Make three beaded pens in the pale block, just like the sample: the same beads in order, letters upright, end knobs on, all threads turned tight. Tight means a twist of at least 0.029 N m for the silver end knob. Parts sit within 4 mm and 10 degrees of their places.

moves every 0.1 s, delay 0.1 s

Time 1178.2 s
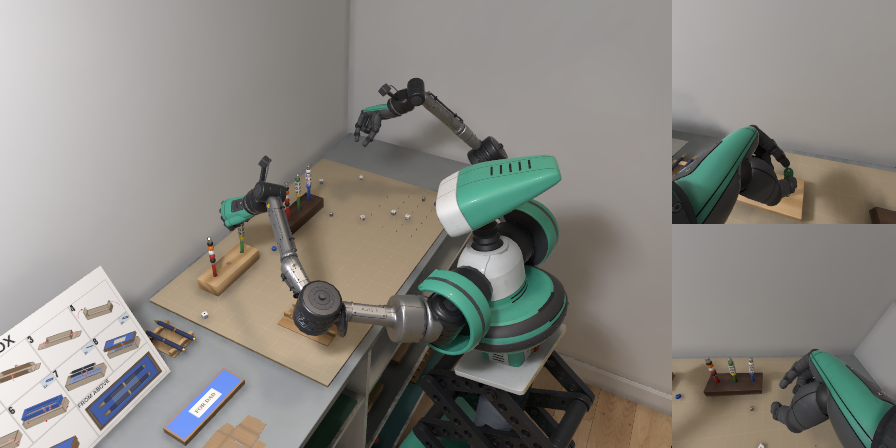C536 R519704641462588473442500581011t515529624i515566626m506543574r490540566l479539560e617718643 L433731577499585553600500501008t515470625i516439625m507456567r490459560l479460555e490720478

L505486481500502500500m500500502l500501503
L512483486500504500500m500500502r500500502
L525491502500506500500m500500502r500500502
L536503519501509499500m500500502r500500502l501500502e500498498
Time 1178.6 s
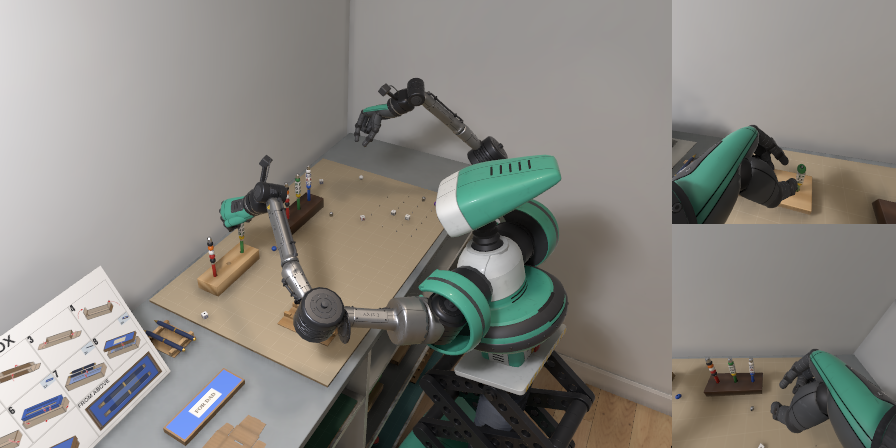C536 R519704641462588473441500581011t515529624i515566626m506543574r490540566l479539560e617718643 L436726571501585553600500499012t515472625i515435625m507456570r490459563l478461557e491720472

L541510527501511499500m500500502r500500502
L543510527500512499500
L543511527500512499500m499500502r500501501
L543510527501511499500
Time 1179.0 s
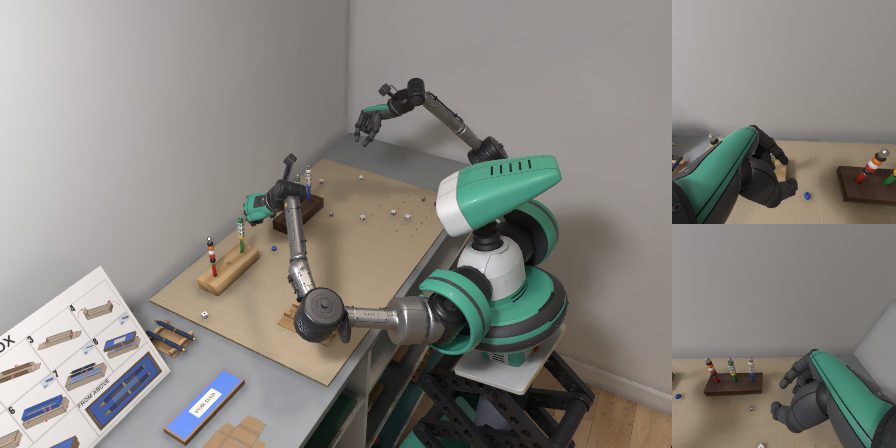C536 R519704641462588472442500581011t515529624i515566626m506543574r490540566l479539560e617718643 L453728581509584553599499484012t515472625i515435625m507456572r490459565l479461559e490720473

L543510528501511499500r500501501e498500511
L542510527501512500500m500501501e499497512
L543510527501512500500
L543510527501511499500
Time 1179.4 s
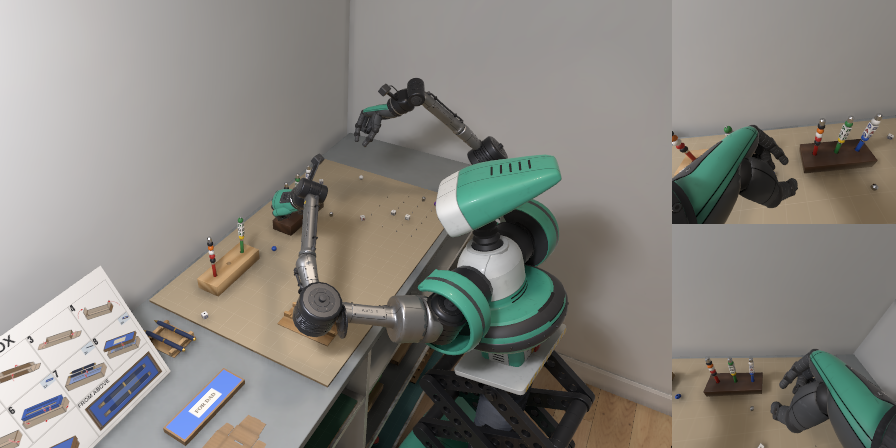C536 R519704641462588472442500581011t515529624i515566626m506543574r490540566l479539560e617718643 L472733593519584551594499467012t515472625i515435625m506456573r490460566l479461559e490721478

L542511527500511499500
L542510528501512499500t500499500
L543510528501512499500e500499524
L543509527501511500500e501498525
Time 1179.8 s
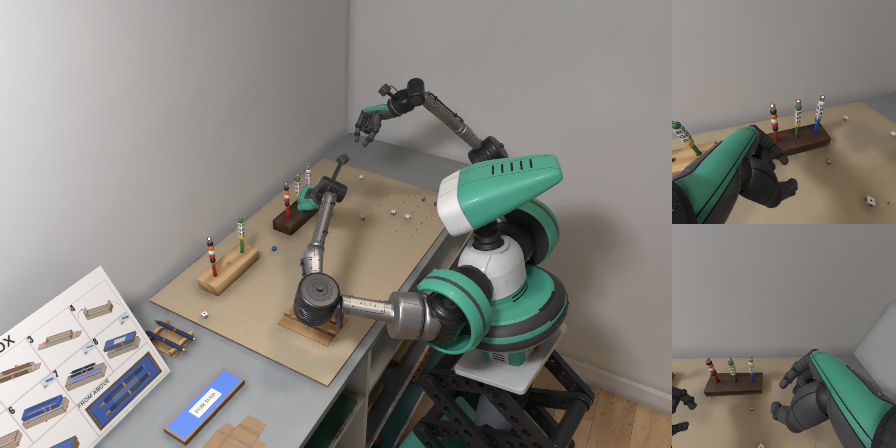C536 R519704641462588473442500581011t515529624i515566626m506543574r490540566l479539560e617717643 L491738605528583548587499451012t515472625i515435625m506457574r490460566l479461559e489722487

L542509527501511500500e502499526
L542510527501511499500
L543510527501511499500
L543510528501511499500
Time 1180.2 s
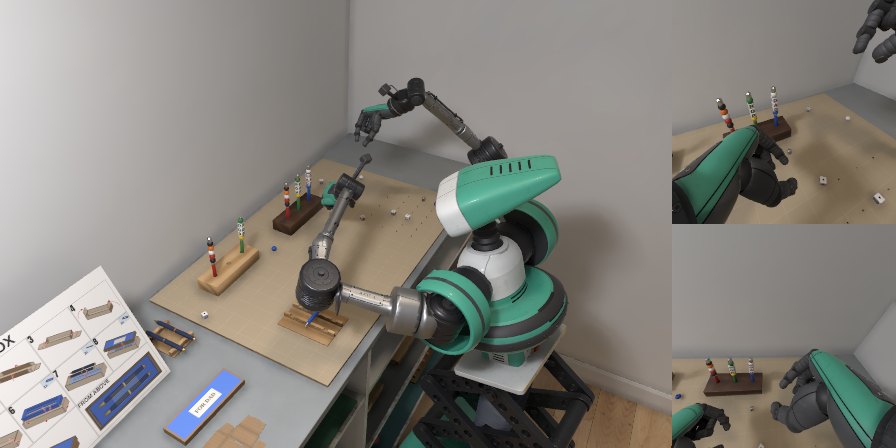C536 R519704641462588473442500581011t515529624i515566626m506543574r490540566l479539560e617718643 L510742617536583543578499437011t515471625i515435625m506457574r490460566l479461559e490721499

L542510528501512500500e508503532
L542510528501512500500e510502532
L543509527501511499500e512504533
L543510527501511499500e514506533
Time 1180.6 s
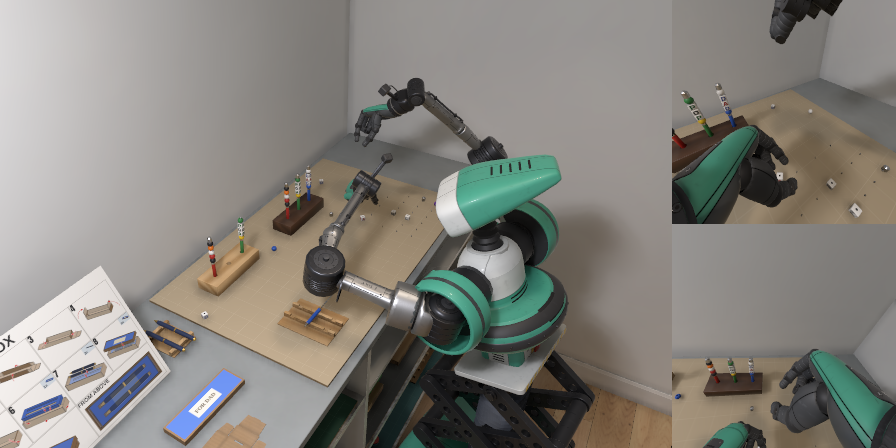C536 R519704641462588473442500581011t515529624i515566626m506543574r490540566l479539560e617718643 L529747629544582536565499424011t515471625i515435625m506457574r490460566l479461559e493723513

L542510528502511500500e516506533
L542510528502511500500e519506534
L541510527501510499500e521508533
L540509526501510499500e523507531
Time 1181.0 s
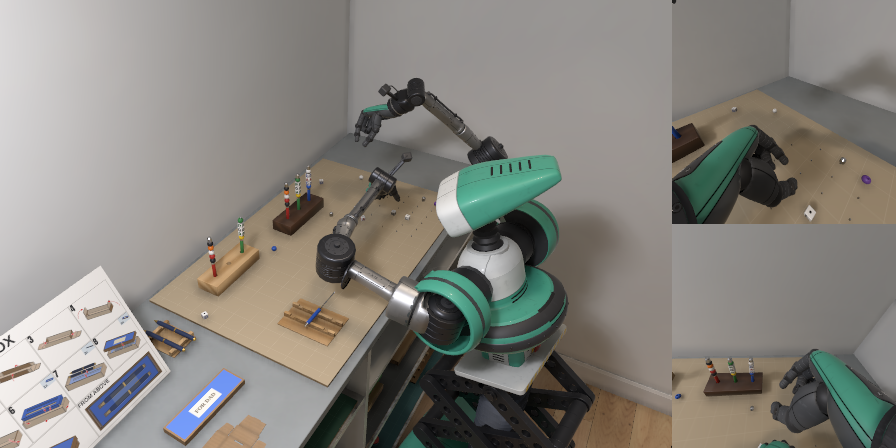C536 R519704641462588473442500581011t515529624i515566626m506543574r490540566l479539560e617718643 L548752641550582529551499414011t515471625i515435625m506457574r490460566l479461559e501725528

L536508523501509500500
L530507519501507500500e520501521
L522505515501505500500e516495514
L515503511501504500500e512497510
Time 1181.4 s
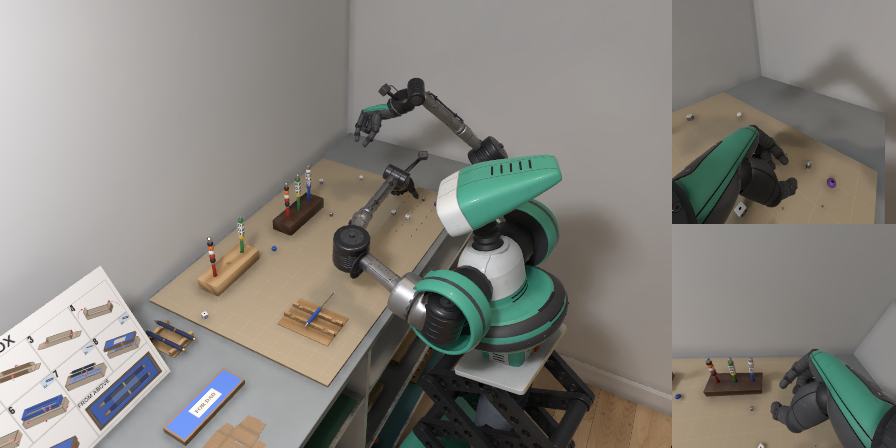C536 R519704641462588473442500581011t515529624i515566626m506543574r490540566l479539560e617718643 L564756651554581522539499408011t515471625i515435625m506457574r490460566l479461559e511727540

L508502505e506500505
L502500501e501500501
L500499500
hold
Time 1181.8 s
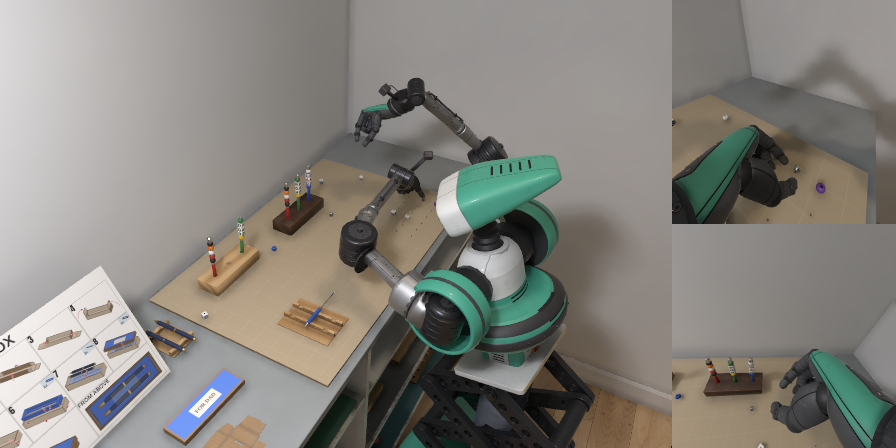C536 R519704641462588473442500581011t515529624i515566626m506543574r490540566l479539560e617718643 L568757654555581521535500406011t515471625i515435625m506457574r490460566l479461559e514727543

hold
hold
L504505506
L509511513
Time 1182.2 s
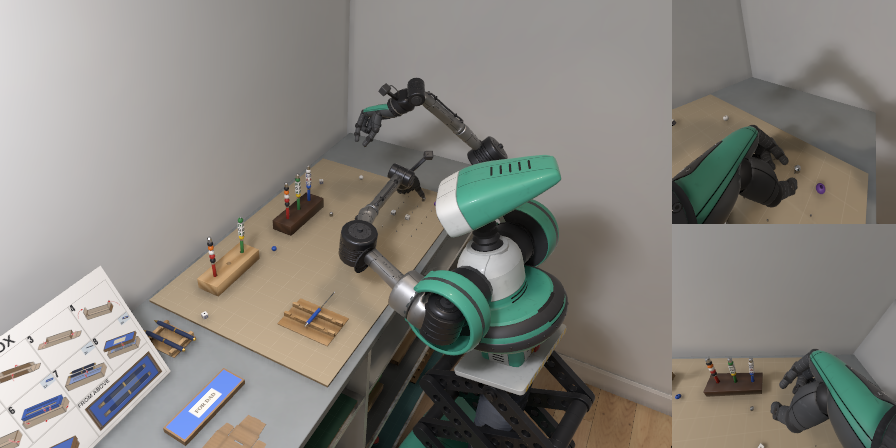C536 R519704641462588473442500581011t515529624i515566626m506543574r490540566l479539560e617718643 L568757654555581521535500406011t515471625i515435625m506457574r490460566l479461559e514727543

L510516514
L509517511
L506515506
L503511501
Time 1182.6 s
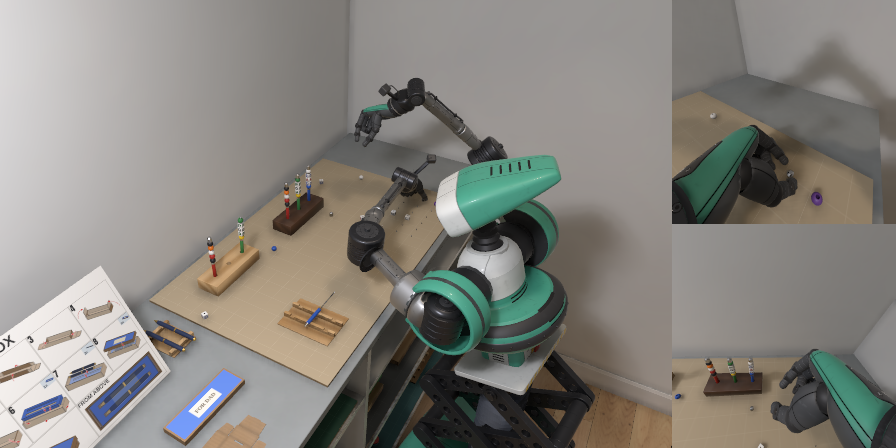C536 R519704641462588473442500581011t515529624i515566626m506543574r490540566l479539560e617718643 L572764659555581520535500406011t515471625i515435625m506457574r490460566l479461559e519730548

L501506500
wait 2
Lt499501500
hold
Lt499501499
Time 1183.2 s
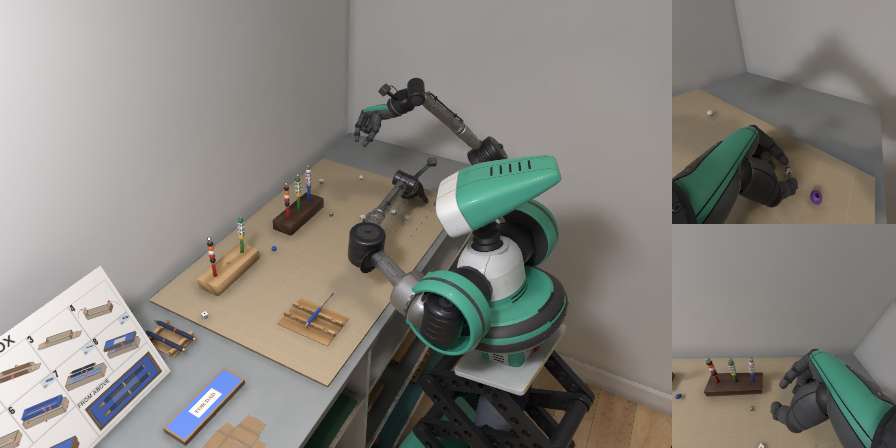C536 R519704641462588473442500581011t515529624i515566626m506543574r490540566l479539560e617718643 L573766660555581521535500406011t516472624i515435625m506457574r490460566l479461559e520732548

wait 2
Lt499498500i500502500
L500500500t499497500i500504500
hold
Lt500496500i501505500
Lt500496500i501506500
L500498499
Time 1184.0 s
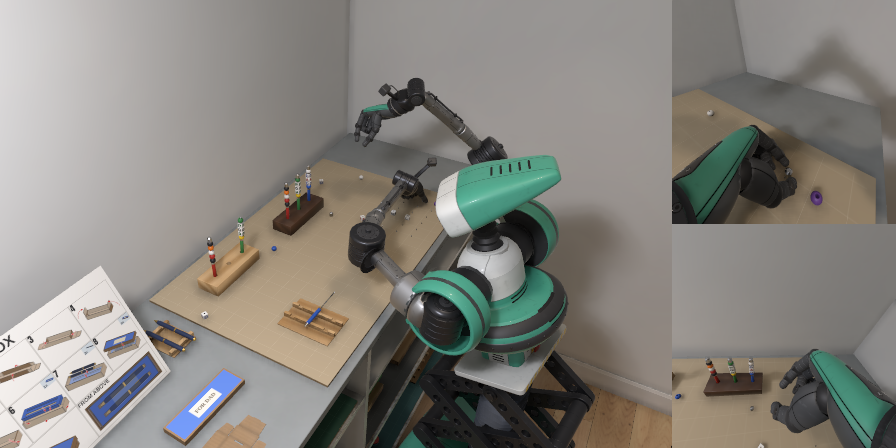C536 R519704641462588473442500581011t515529624i515566626m506543574r490540566l479539560e617718643 L573766660555581521535500406008t515470624i515439625m506457574r490460566l479461559e520732548

L500491500t500496500i500505500
L497483498500499500500t500496500i501506500e498489497
L488481491500495500500t500498500i500503499e489484489
L476484483500490500500t500494498i501507497m500500499r500500498l500500499e480483482
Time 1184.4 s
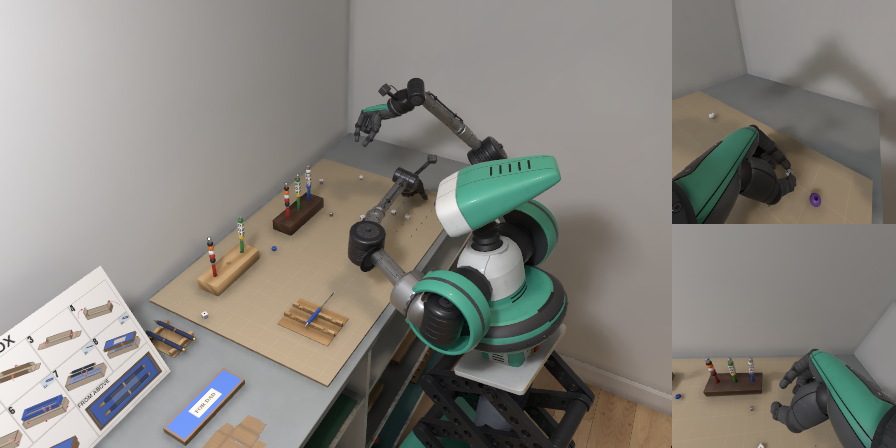C536 R519704641462588472442500581011t515529624i515566626m506543574r490540566l479539560e617718643 L572762659555581521536500407003t515467625i516443626m506457574r490460566l479461559e520730548

L467487477500486500500t501489496i502510495m500500497r500500497l500500497e474483475
L462488474500484500500i502510496l501500497e473484471
L459489472499483500500t501488496i502511496m500500497r500500497e475486470
L459488472499482500500m500500497r500500497l501499497e479485470
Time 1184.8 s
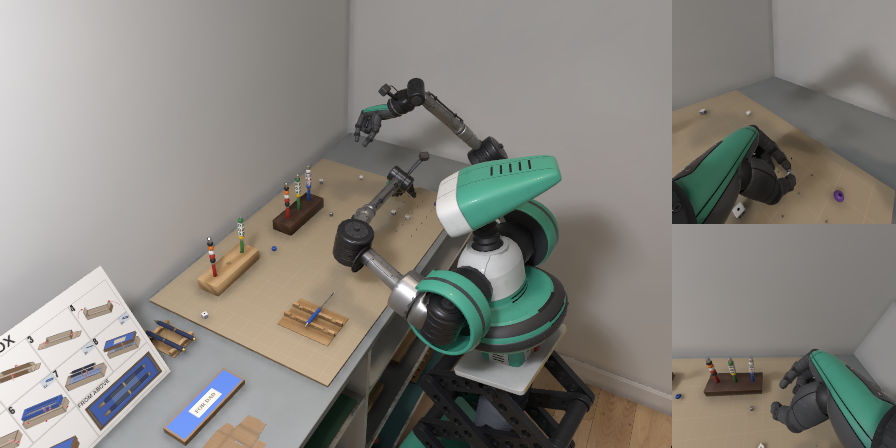C536 R519704641462588472442500581011t515529624i515566626m506543574r490540566l479539560e617718643 L559756651550581532554501416001t515466624i517444625m506457572r490460564l479461557e509722538

L459489471499482500500t501489497m500500497e481486469
L459488471499483500500m500500497r500500497e484488471
L458489472499482500500m500500497r500499497l500500498e486491472
L458489473499482500500e488491472
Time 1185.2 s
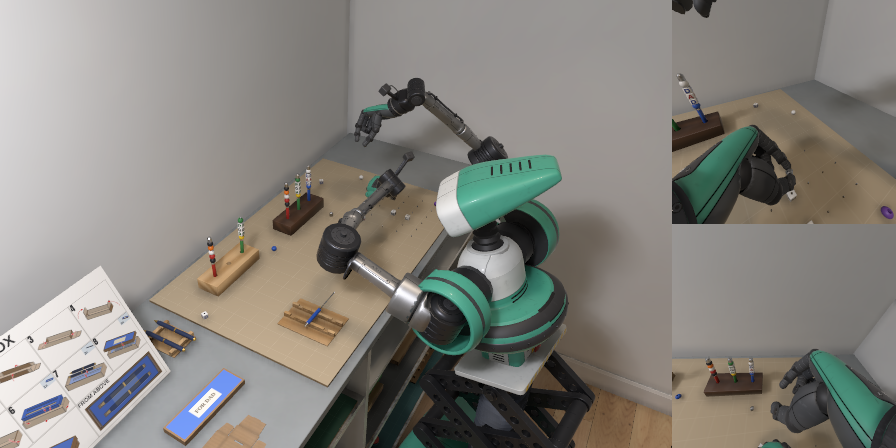C536 R519704641462588472442500581011t515529624i515566626m506543574r490540566l479539560e617718643 L540751639540581544574500433001t515466624i517444625m506457568r490460561l479460554e501716524

L459489472499482500500m500500497r500499497l500499498e490490472
L459489472499482501500e492491474
L459488473499482501500e493493476
L459489473499482500500m500499498r500499499l500499499e495494478
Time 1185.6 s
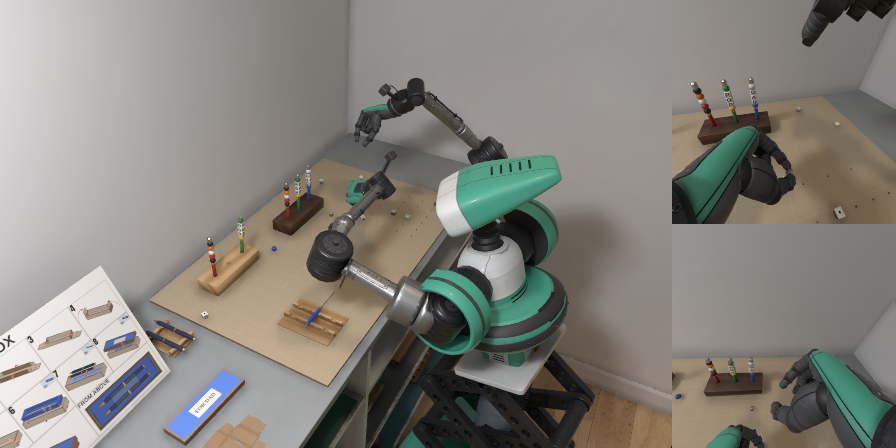C536 R519704641462588472442500581011t515529624i515566626m506543574r490540566l479539560e617718643 L521746627526580553590500456001t515466624i517444625m506456565r490459557l479460552e496713512

L459488473499482500500e496493477
L458488473499482500500e497494479
L459489473499482500500r499499499e498494480
L459488473499482500500
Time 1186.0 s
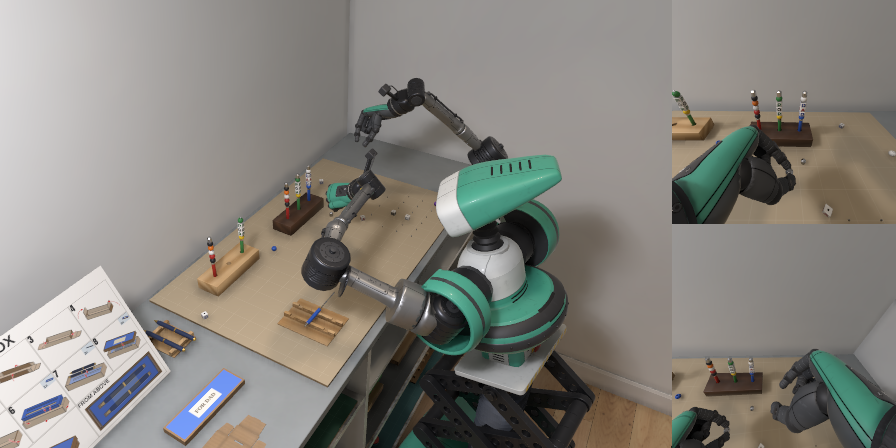C536 R519704641462588472442500581011t515529624i515566626m506543574r490540566l479539560e617718643 L503741615511580558598500481001t515466624i517444625m506455563r490458557l478459551e494710502

L459488473499481501500
L459489473499481501500
L459489474499482500500e500497488
L458488474500482500500e501495488
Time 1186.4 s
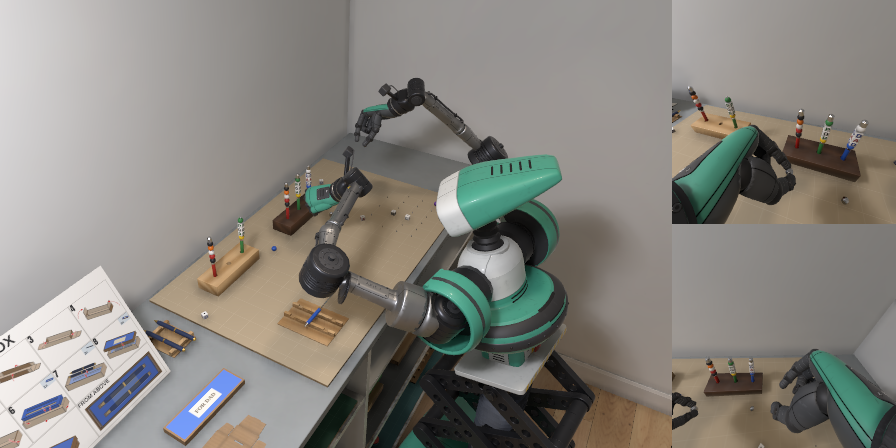C536 R519704641462588473442500581011t515529624i515566626m506543574r490540566l479539560e617718643 L484736604495581559600500509002t515466624i517444625m506455563r490457556l478458551e493709495

L459488474500482500500e501496491
L459487474500482501500e501497494
L459488474499482501500e501497496
L459489474499482500500e501497499
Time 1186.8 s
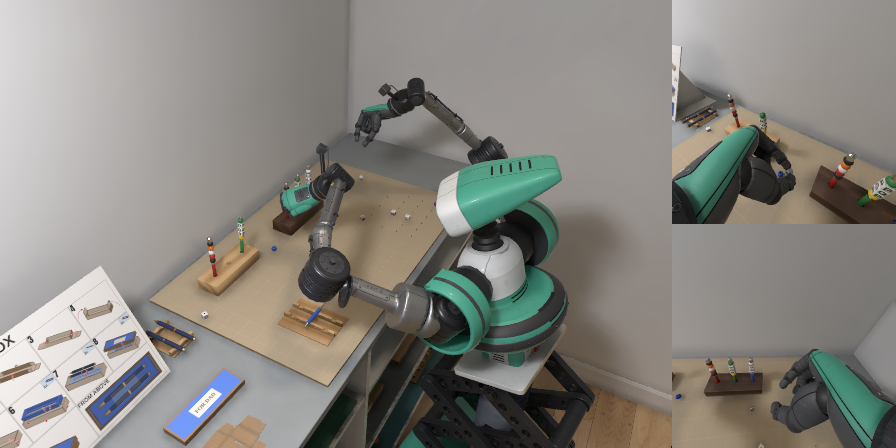C536 R519704641462588473442500581011t515529624i515566626m506543574r490540566l479539560e617718643 L465730592479580556594500535002t515466624i517444625m506455563r490457556l478458551e493707491

L460488475500482500500e501498499
L462489476500482501500e501498504
L466490479500484501500e502496504
L471492482500487500500
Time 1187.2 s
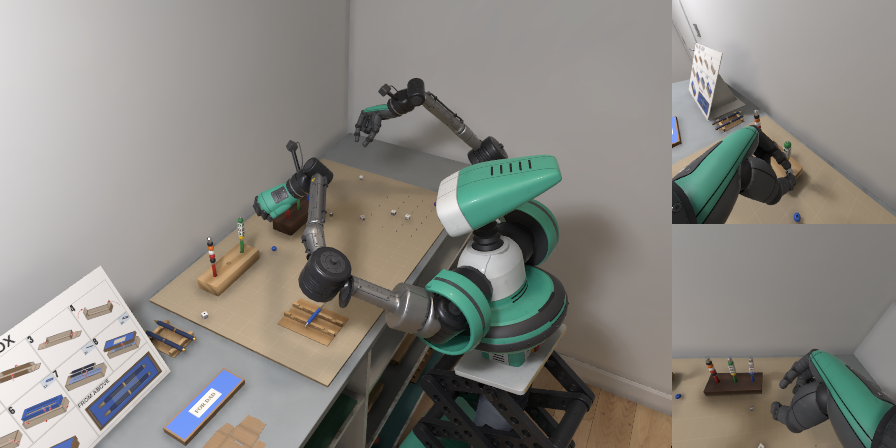C536 R519704641462588473442500581011t515529624i515566626m506543574r490540566l479539560e617718643 L447726581466581548581499559002t515466624i517444625m506455563r490457556l478458551e494706490

L479493486499491500500
L485495491499493501500
L492497495500496501500
hold
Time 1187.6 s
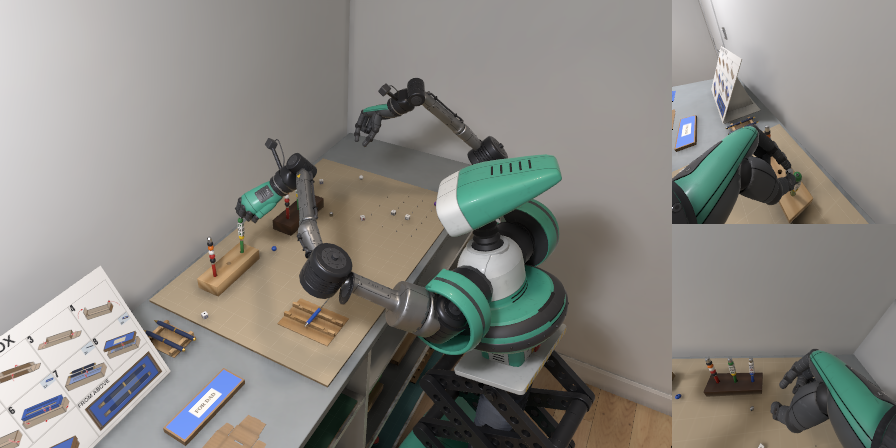C536 R519704641462588473442500581011t515529624i515566626m506543574r490540566l479539560e617718643 L437723574459581542571500571002t515466624i517444625m506455563r490457556l478458551e494706492

hold
hold
L500500500
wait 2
Lt502488497
hold
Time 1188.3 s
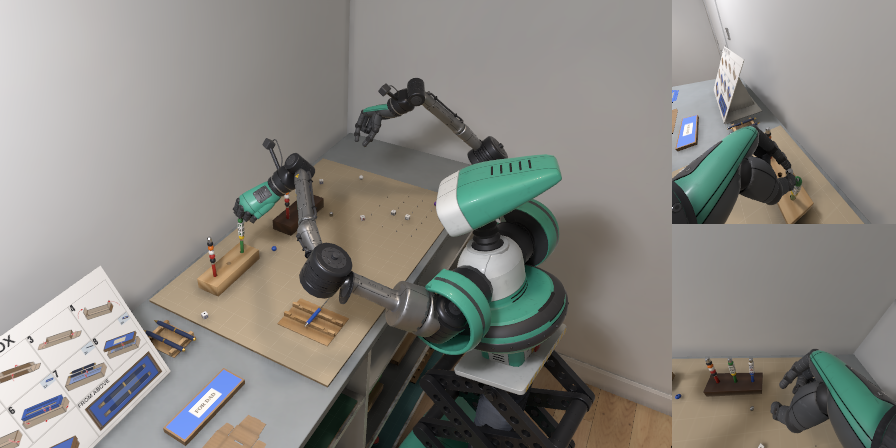C536 R519704641462588473442500581011t515529624i515566626m506543574r490540566l479539560e617718643 L436723574458581541570500571002t515466624i517444625m506455563r490457556l478458551e494706492

Re505494500
Re512485498 Le500500501
Re516483497
Re515483496
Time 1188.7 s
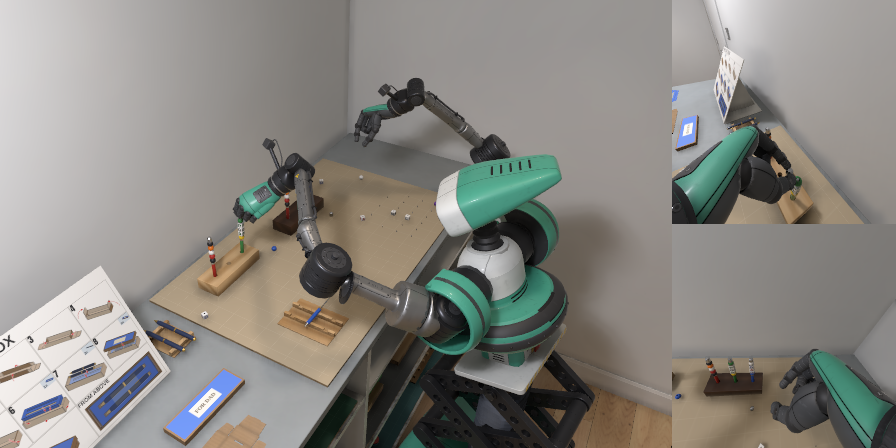C536 R519704641462588473442500581011t515529624i515566626m506543574r490540566l479539560e619715642 L436723574458581541570500571001t516466624i517444625m506455563r490457556l478458551e494706492

Re513482495
Re513482494
Re512482493
Re511482492
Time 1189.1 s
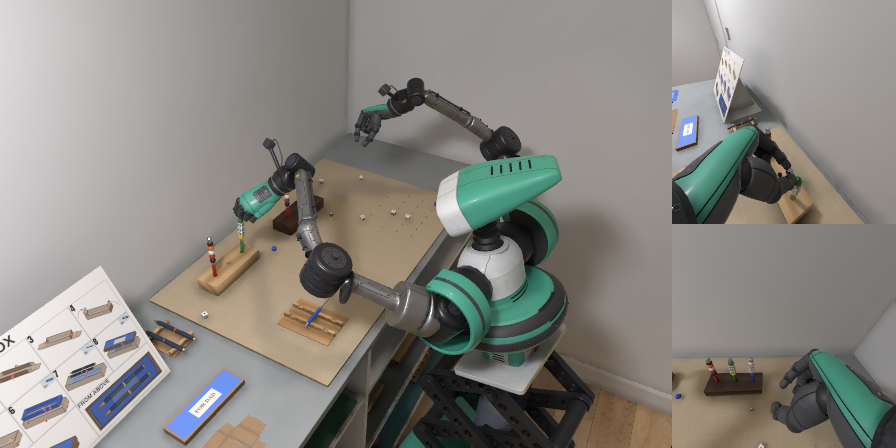C536 R519704641462588473442500581011t515529624i515566626m506543574r490540566l479539560e625707640 L436723574458581541570500571001t516466624i517444625m506455563r490457556l478458551e494706492

Re509486493
hold
hold
hold
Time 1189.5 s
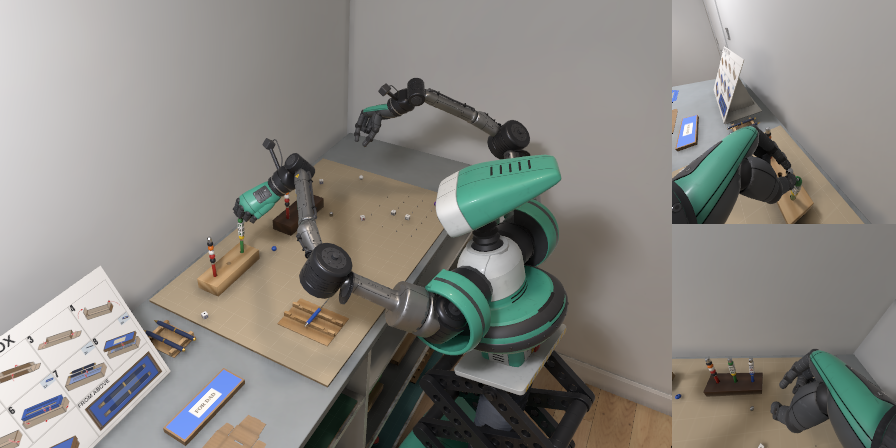C536 R519704641462588473442500581011t515529624i515566626m506543574r490540566l479539560e629701638 L436723574458581541570500571001t516466624i517444625m506455563r490457556l478458551e494706492

R490503492498500502500
R479507483497499504500
R471511477496499506500
R466513474495499507500e483499498
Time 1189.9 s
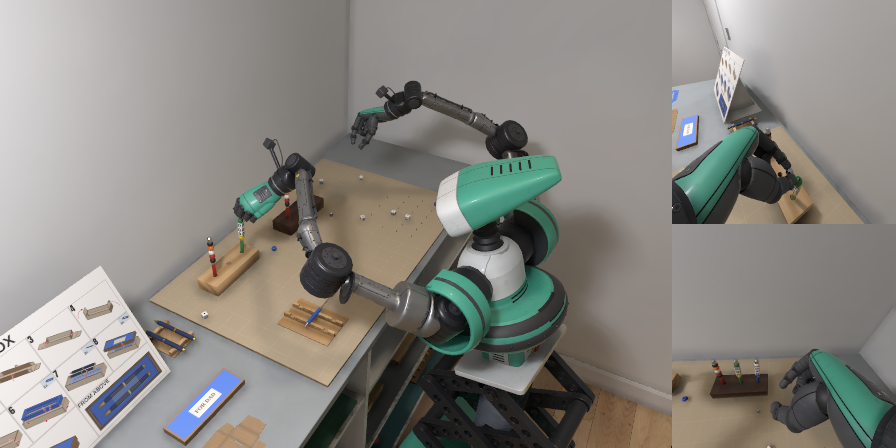C536 R515706637459586470441500581011t515529624i515566626m506543574r490540566l479539560e626702638 L436723574458581541570500571001t516466624i517444625m506455563r490457556l478458551e494706492

R463513472494499507500
R462513470494499508500
R462514470494499508500
R462515470494499508500e475503495
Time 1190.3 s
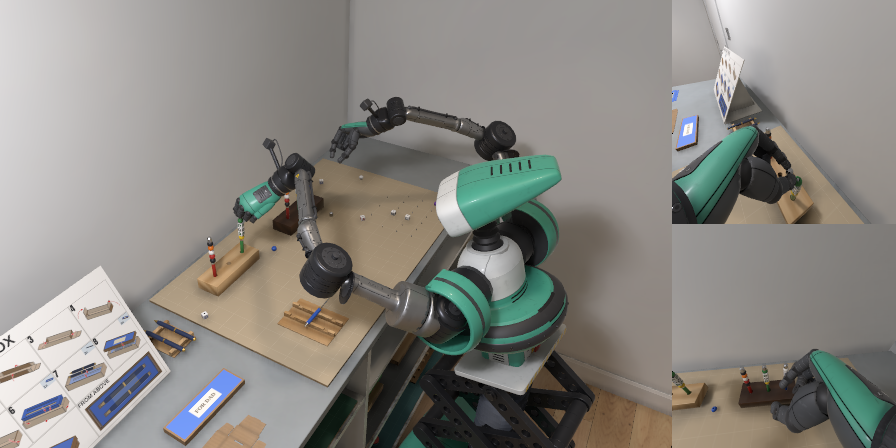C536 R499711625452579463440501580011t515529624i515566626m506543574r490540566l479539560e617702637 L436723574458581541570500571001t516466624i517444625m506455563r490457556l478458551e494706492

R461514470494499508500e475502493
R461514470494499508500e473504492
R462516470494499508500e470507491
R462518471494499509500e471508490
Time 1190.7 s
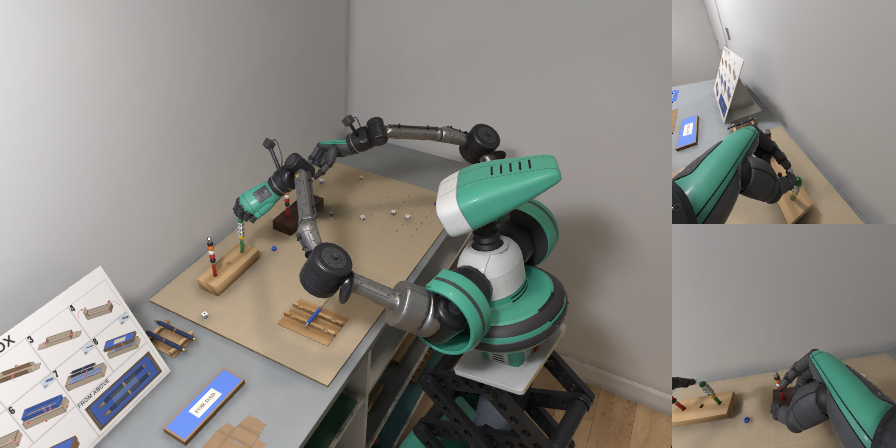C536 R481718612444570455438501578011t515529624i515566626m506543574r490540566l479539560e605704634 L436722574458581541570500571001t516466624i517444625m506455563r490457556l478458551e494706492

R463521471494499509500
R464524472494500508500
R466528474494500508500
R468531475494499509500
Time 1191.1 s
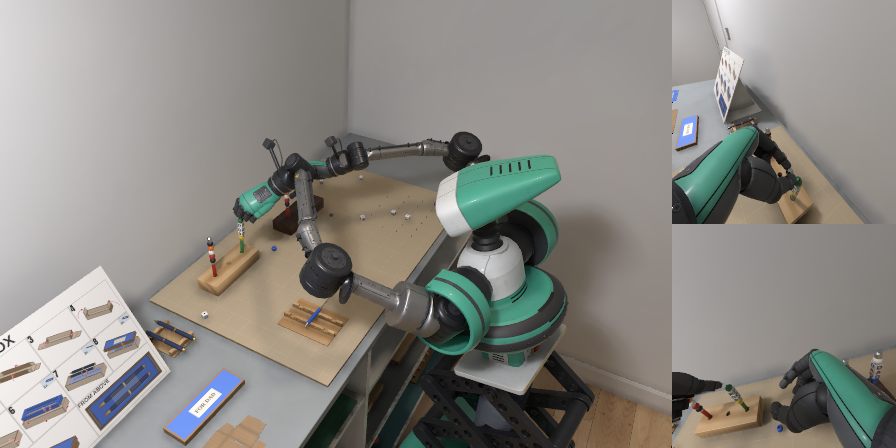C536 R465726599437558448437501577011t515529624i515566626m506543574r490540566l479539560e592708629 L436723574458581541570500571001t516466624i517444625m506455563r490457556l478458551e494706492

R470534477494499508500e474524488
R471534479494500508500e475528487
R475529482495500507500e477529487
R480526485496500506500e482528489
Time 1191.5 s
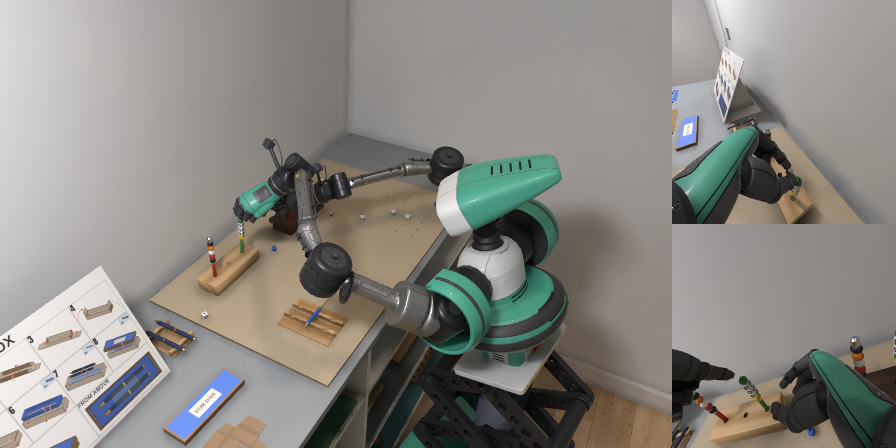C536 R451740588432546442435501576011t515529624i515566626m506543574r490540566l479539560e580719624 L436722574458581541570500571001t516466624i517444625m506455563r490457556l478458551e494705492

R484519489497500505500
R489514491497500503500
R494506496
hold
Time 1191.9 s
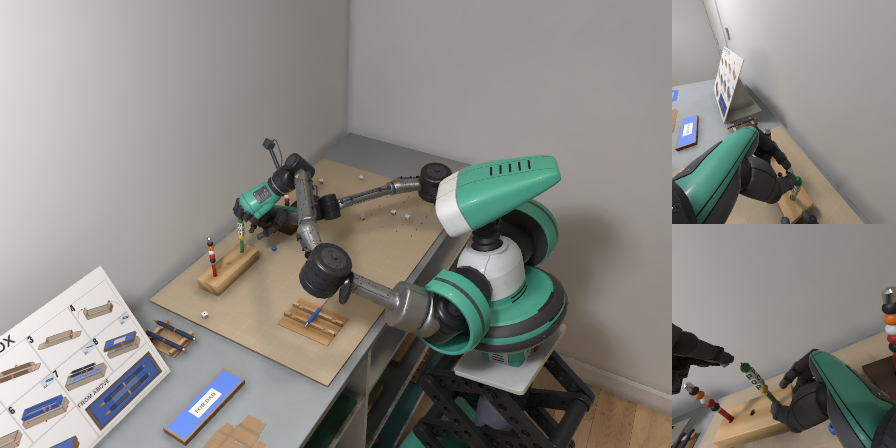C536 R443749582430538439435500576011t515529624i515566626m506543574r490540566l479539560e574729619 L436723574458581541570500571001t516466624i517444625m506455563r490457556l478458551e494706492

hold
hold
Lt501488496i501510497
hold
